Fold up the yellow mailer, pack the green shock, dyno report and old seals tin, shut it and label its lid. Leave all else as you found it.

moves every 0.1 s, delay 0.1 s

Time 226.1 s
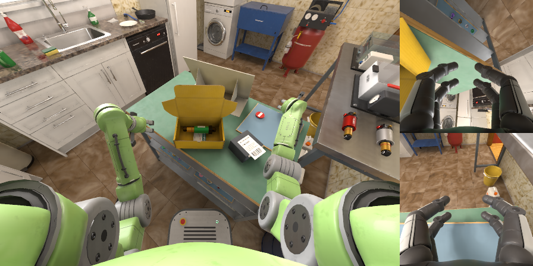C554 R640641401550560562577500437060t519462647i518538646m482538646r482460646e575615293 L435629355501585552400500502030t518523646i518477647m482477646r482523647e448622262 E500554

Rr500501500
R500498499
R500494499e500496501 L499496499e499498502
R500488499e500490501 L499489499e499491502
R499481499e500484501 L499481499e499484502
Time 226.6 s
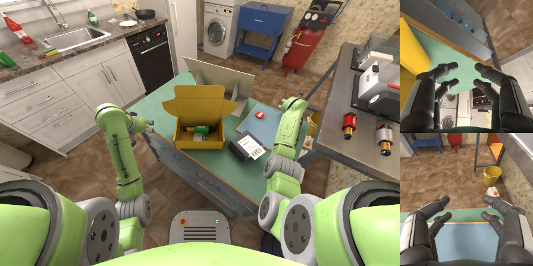C554 R640640401550560562577500437060t519462647i518538646m482538646r482461647e575614293 L435629355501585552400500502030t518523646i518477647m482477646r482523647e448622262 E500554

R499476498e500481501 L500476498e499479503
R499477498e500480501 L500477499e499480502
R500480499e500480501 L500480499e500481501
R500482499e500481501 L499482499e500482500
R500481499e500481501 L499481499e500481501
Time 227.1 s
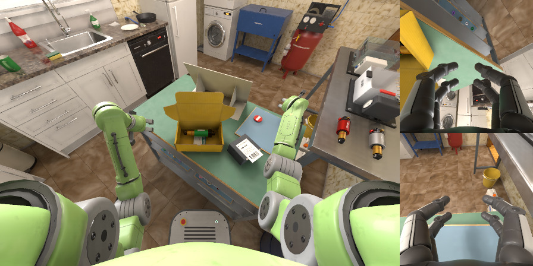C554 R640639401550560562577500437060t519462647i518538646m482538646r482461647e575614293 L435627355501585552400500502030t518523646i518477647m482477646r482523647e448622263 E500554

R499480499e500481501 L499481499e500481501
R499480499e500481501 L500481499e500481501
R499481499e500481501 L500481499e500482501
R500481499e500481501 L499481499e500482501
R500481499e500481501 L499482499e500482501
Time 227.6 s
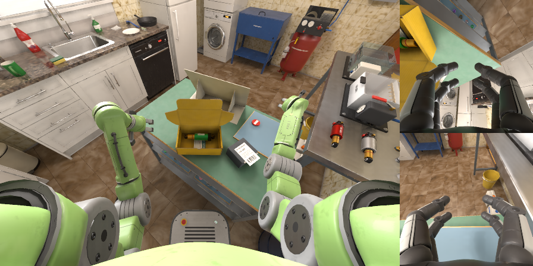C554 R640639400550560562577500437060t519462647i518538646m482538646r482461647e575614293 L435627355501585552400500502030t518523646i518477647m482477646r482523647e448622263 E500554

R499482499e500482501 L499483499e500483500
R499487499e499484500 L500488499e500485499
Re500490500 L500494499e500491498
hold
hold
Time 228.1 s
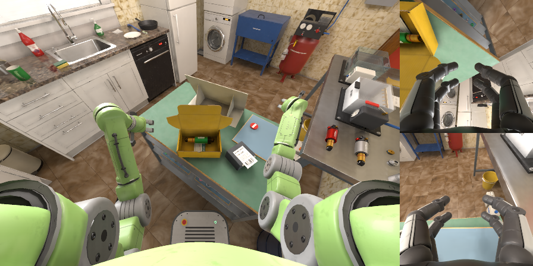C554 R640640401550560562577500437060t519462647i518538646m482538646r482461647e575615293 L435629355501585552400500502030t518523646i518477647m482477646r482523647e448622262 E500554

L499499499
hold
R496498495500502502500t500497500i500503500m500504500r500497500
R483499483501508509500t500491500i500509500m500509500r500492500
R469500472501514516500t500486500i500514500m500514500r500486500
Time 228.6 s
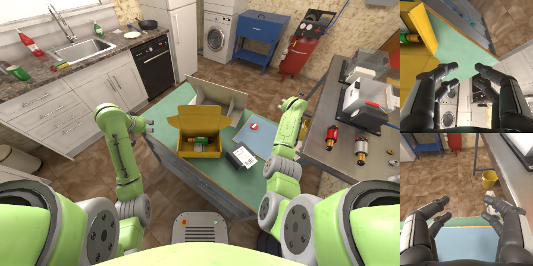C554 R640641400550561561577501436061t519461647i518538646m482538646r482461647e574615293 L435629355501585552400500502030t518523646i518477647m482477646r482523647e448622262 E500554

R462500466501517520500t500483500i500517500m500517500r500483500
R462500465500519521500t500483500i500518500m500518500r500482500
R462501466500520521500t500483500i500518500m500518500r500482500
R463502466500521519500t500484500i500517500m500517500r500483500
R463503466499521518500t500491500
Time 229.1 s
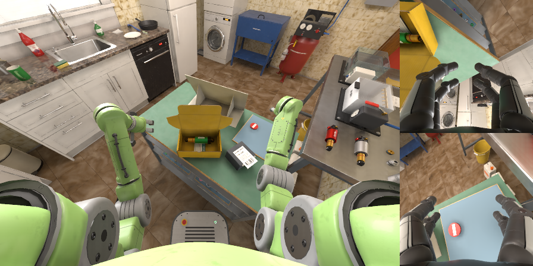C554 R620642382543577548546527415117t519433647i518567647m482566647r482433647e567618285 L435629355501585552400500502030t518523646i518477647m482477646r482523647e448622263 E500554

R464502467499522518500t500496500
R464501467499522517500
R464502467499522517500
R464502467499524516500r500501500
R464502469499524515500
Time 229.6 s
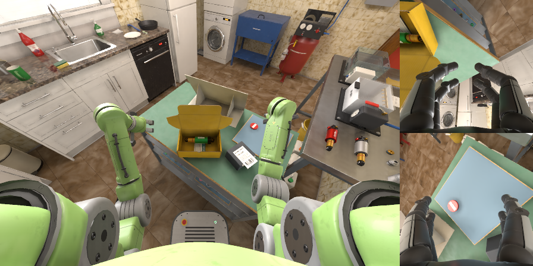C554 R601644364534588533501535406126t519426647i518574647m482574647r482425647e560619277 L435629355501585552400500502030t518523646i518477647m482477646r482523647e448622263 E500554

R463503471498524514500
R462504473498525513500
R461504475498525512500
R461504475498525512500
R461504476497526512500
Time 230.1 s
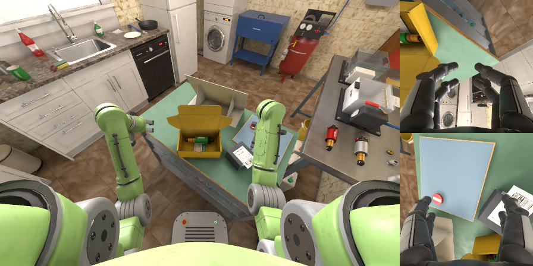C554 R583645351525595520457530415126t519426647i518574647m482574647r482426647e555619270 L435629355501585552400500502030t518523646i518477647m482477646r482523647e448622263 E500554

R461504476497526511500
R461504476498526511500e494489485 Le500501500
R466503477498523510500
R479502485498514506500
R492501494499505503500
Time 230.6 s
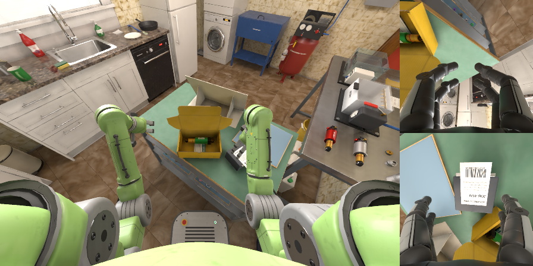C554 R561649338513599509418515445126t519426647i518574647m482574647r482426647e552618263 L435630355501585552400500502030t518523646i518477647m482477646r482523647e448624263 E500554

hold
hold
hold
hold
L500498497
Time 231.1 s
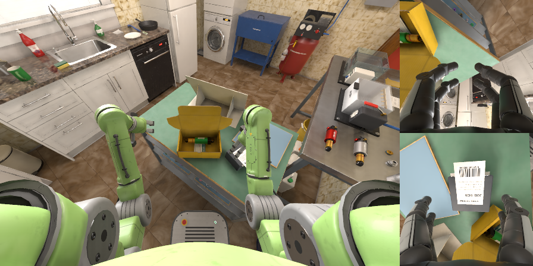C554 R560649338511599508417514446126t519426647i518574647m482574647r482426647e551618262 L435630355501585552400500502030t518523646i518477647m482477646r482523647e448624263 E500554

hold
hold
hold
R500512499e500502497
R500524499e500507495
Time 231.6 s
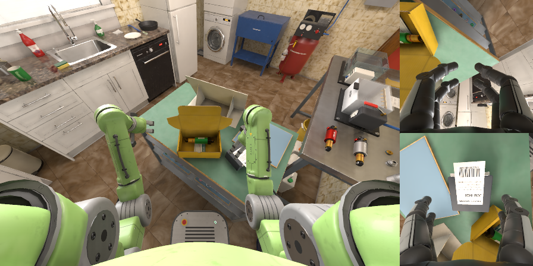C554 R561649338511599508417514446126t519426647i518574647m482574647r482426647e552618262 L435630355501585552400500502030t518523646i518477647m482477646r482523647e448623263 E500554

R500529499e500510493
R500526499e500513495 L501499499e500500501
R500520499 Le500498499
R500514499
R500511499
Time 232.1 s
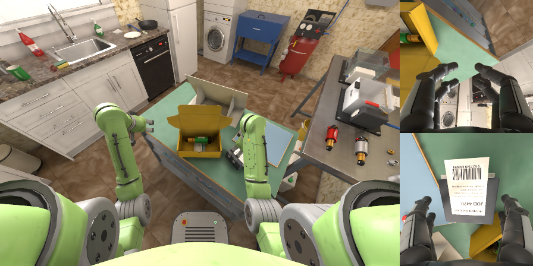C554 R560661338511599508417514446126t519426647i518574647m482574647r482426647e551621259 L435628355501585552400500502030t518523646i518477647m482477646r482523647e448622263 E500554

R500511499
R500510499
R500510499
R501510499
R500509499
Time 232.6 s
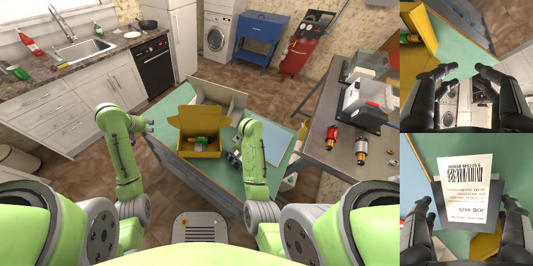C554 R560667338511599508417514446126t519426647i518574647m482574647r482426647e551624258 L435628355501585552400500502030t518523646i518477647m482477646r482523647e448622263 E500554

R500506499
R500502499
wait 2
Rt500506500i500494500m500494500r500505500
Rt500511500i500489500m500488500r500511500
Rt500510499i500489499m500489499r500511499
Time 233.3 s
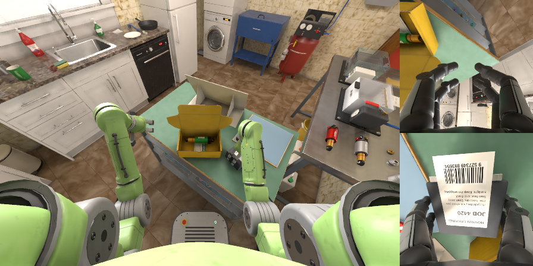C554 R560669338511599508417514446126t519428647i518572647m482573647r482428647e551625258 L435628355501585552400500502030t518523646i518477647m482477646r482523647e448622263 E500554

Rt500502500i500499500m500501500r500501500
Rt500508504i500484505m500483505r500515505
Rt500521505i500464505m500462505r500534505
Rt500532504i500449501m500448501r500548501
Rt500532503i500451501
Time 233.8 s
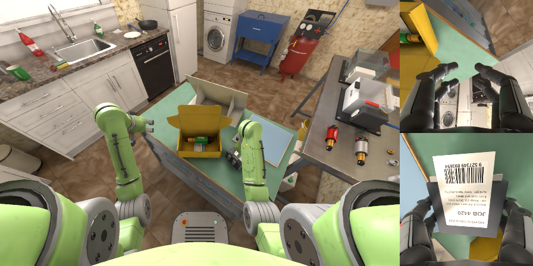C554 R560669338511599508417514446117t519433648i518566648m482567647r482435648e551625258 L435628355501585552400500502030t518523646i518477647m482477646r482523647e448622263 E500554

Ri500451500m500450500
hold
hold
R500495499
R500490499
R500483499
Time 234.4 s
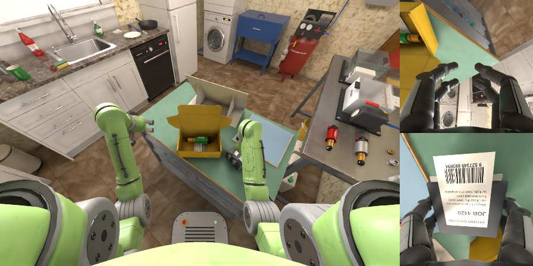C554 R560669337511599507417513446116t519434648i518566648m482567647r482436648e551625258 L435628355501585552400500502030t518523646i518477647m482477646r482523647e448622262 E500554

R500475499
R502468501
R506462503501499500500
R518470508501495500500
R529482513501492500500
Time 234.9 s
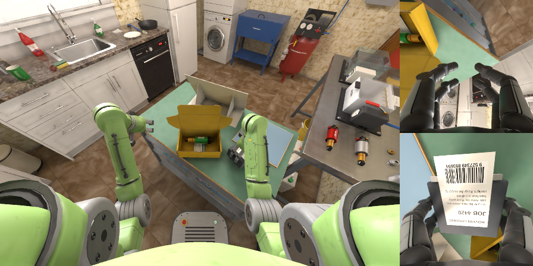C554 R562659338511599507418513445116t519435648i518566648m482567647r482436648e551621259 L435628354501585552400500502030t518523646i518477647m482477646r482523647e448622262 E500554

R536492515501492499500
R537491515501492499500
R536491514501491499500
R535491513501491499500
R535490513501491500500
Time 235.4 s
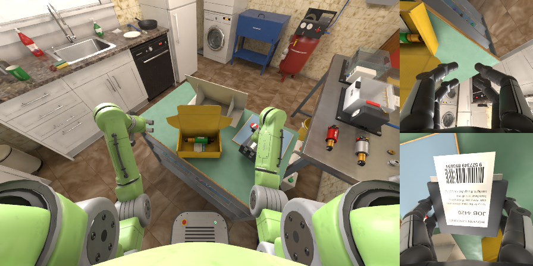C554 R581659345509599508428512432116t519435648i518566648m482567647r482436648e556618267 L435628354501585552400500502030t518523646i518477647m482477646r482523647e448622261 E500554

R535490513502491499500
R535490514502491499500
R534491513501492499500
R528494510501494499500
R518499506502496499500
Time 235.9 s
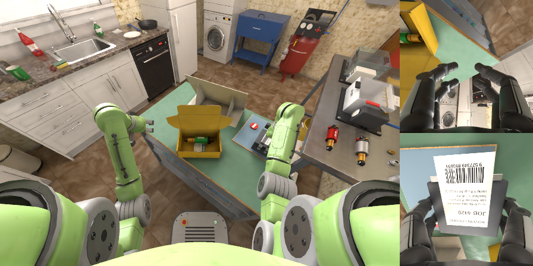C554 R600659353508599510439512421116t519434648i518566648m482567647r482436648e564615277 L435628354501585552400500502030t518523646i518477647m482477646r482523647e448622261 E500554

R507504502
R500505500501499499500
R497504499
R498501499
R498500499
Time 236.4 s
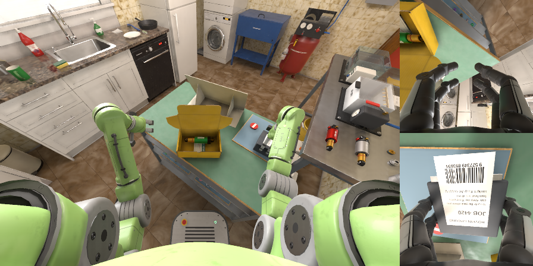C554 R604666354508599510442513420116t519435648i518566648m482567647r482436648e566617278 L435628354501585552400500502030t518523646i518477647m482477646r482523647e448622261 E500554

R498501498
R498502498
hold
hold
hold
hold
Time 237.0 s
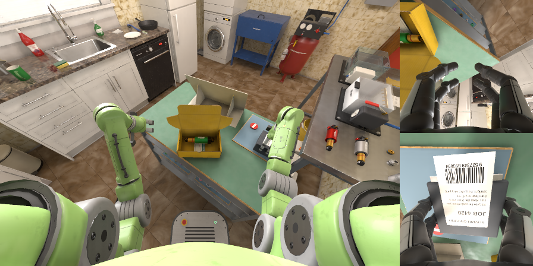C554 R604666355508599511442513420116t519434648i518566648m482567647r482436648e567618280 L435628355501585552400500502030t518523646i518477647m482477646r482523647e448622262 E500554

L499500499
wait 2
L499499499
hold
R499493499500500500500 L499499499
hold
L499499499
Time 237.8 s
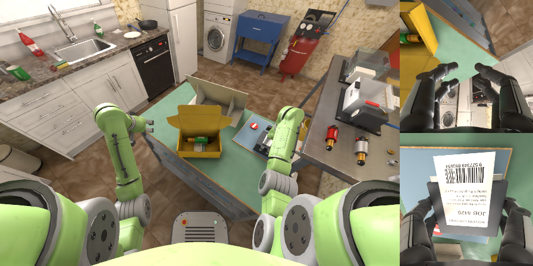C554 R604666355507599510442512419116t519435648i518566648m482567647r482436648e567617280 L435628355501585552400500502030t518523646i518477647m482477646r482523647e448622262 E500554

hold
R498492498
hold
hold
hold
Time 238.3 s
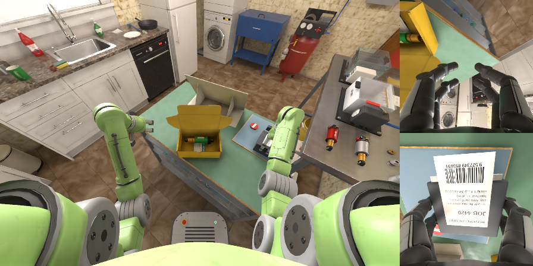C554 R603666354508599510442513420116t519435648i518566648m482567647r482436648e566617278 L435628354501585552400500502030t518523646i518477647m482477646r482523647e448622262 E500554

R498492498
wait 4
R498498498t500517503i500473504m500472504r500526503
Rt500502501i500498501m500497501r500502501
Rt500499500i500501500m500501500r500499500
Rt500499500i500501500m500501500r500499500
Rt500499500i500501500m500501500r500499500
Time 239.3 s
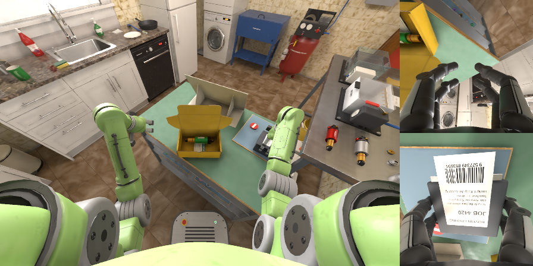C554 R604666355508599511442513420120t519432648i518568647m482569647r482434648e567618279 L435628354501585552400500502030t518523646i518477647m482477646r482523647e448622262 E500554

Rt500498501i500502501m500502501r500498501
Rt500497501r500497501
hold
Rt500499500
hold
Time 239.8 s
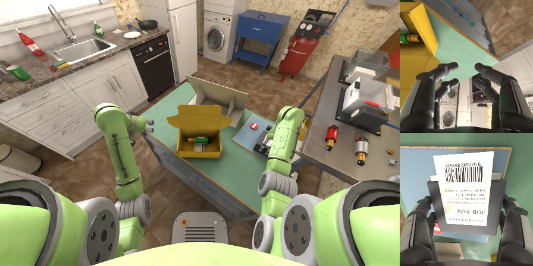C554 R604665355508599511442513420126t519428648i518571648m482572648r482430648e567618279 L435628355501585552400500502030t518523646i518477647m482477646r482523647e448622262 E500554

Rr500502501
Rt500501500
R500501499r500502500
R500504499
R501502500501500500500r500503500
R500493500
R500483499i500499500
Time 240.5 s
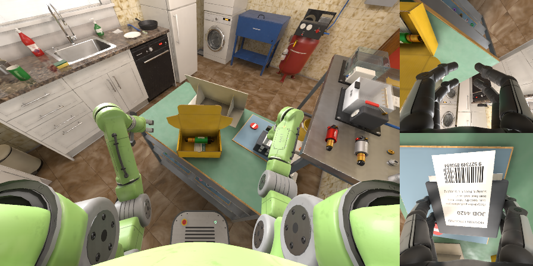C554 R604666355508599511442513420126t519428648i518572648m482572648r482431648e567618279 L435628355501585552400500502030t518523646i518477647m482477646r482523647e448622263 E500554

R500475499m500499500
R500470500t500499500i500500499m500500499r500498500
R499463502t500498499i500502499m500501499r500496499
R498465508500505501500t500503499i500498499m500498499r500501498
R497475520502515503500t500509499i500492499m500492499r500508498
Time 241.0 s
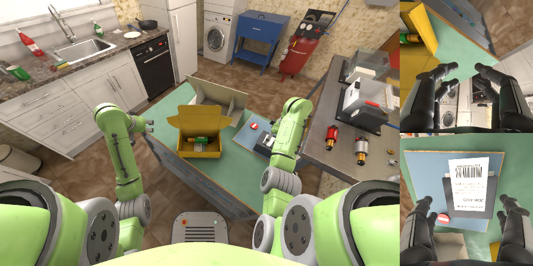C554 R604651356508599512441514420126t519427648i518572647m482572647r482430648e568613281 L435628355501585552400500502030t518523646i518477647m482477646r482523647e448622263 E500554

R496489531503523505500t500511499i500490499m500489499r500509499
R494500539504527506500t500510499i500490499m500489499r500511499
R494505542505528506500t500507500i500489500m500488500r500512500
R494506543506529506500t500506500i500488500m500487500r500512500
R493505543507529506500t500505500i500488500m500487500r500512500
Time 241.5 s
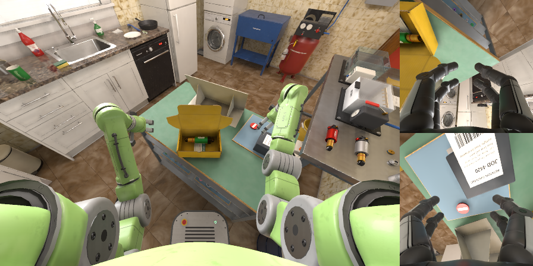C554 R601649374504599515412511454097t519443647i518555647m482555646r482446646e571608294 L435628355501585552400500502030t518523646i518477647m482477646r482523647e448622262 E500554

R493505542507529506500t500506500i500495500m500494500r500505500
R493505542507530507500t500507500i500495500m500496500r500504500
R493506543506530507500t500509500i500496500r500502500
R494505535505524505500t500503500i500490500m500489500r500511500
R496502518504513502500t500498500i500499500m500499500r500501500
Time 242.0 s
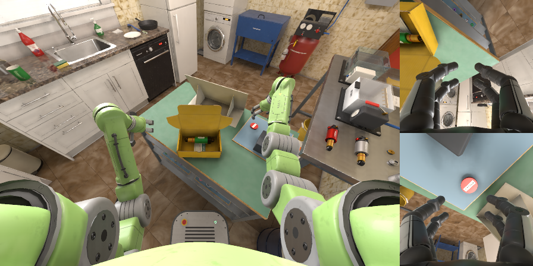C554 R598652398502598522400501506075t519454647i518545647m482545646r482455646e573602310 L435628355501585553400500502030t518523646i518477647m482477646r482523647e448622262 E500554

Rt500502500i500501500
R500499498
hold
hold
hold
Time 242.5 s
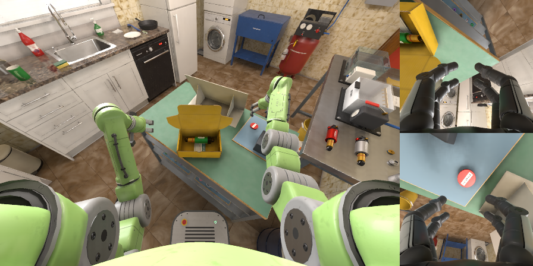C554 R598652400503597524401500513072t519456647i518544647m482544646r482456646e573601312 L435628354501585553400500502030t518523646i518477647m482477646r482523647e448622262 E500554

R499500500
hold
hold
hold
R499519496
R498540495
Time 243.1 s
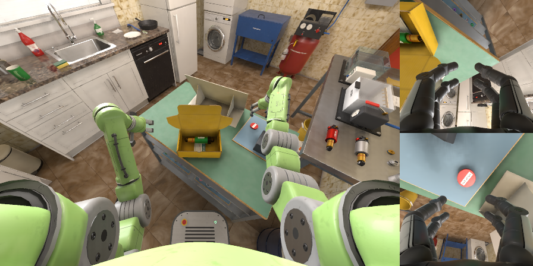C554 R598653400503597524401500513072t519456647i518544647m482544646r482456646e573601312 L435628354501585552400500502030t518523646i518477647m482477646r482523647e448622262 E500554

R499549495
R500542498
R500533499
R499522499
R499510498
